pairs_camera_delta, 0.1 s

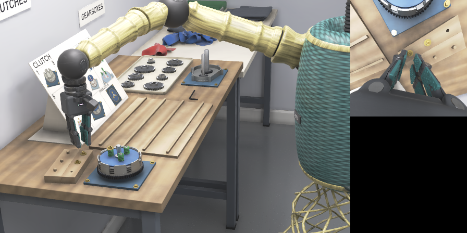R -280 65 1726, 3 92 39, -85 23 -47, 20. Base. Camera 793, -3 -92 -39

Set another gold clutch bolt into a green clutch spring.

position x=+10 y=+9 z=-15
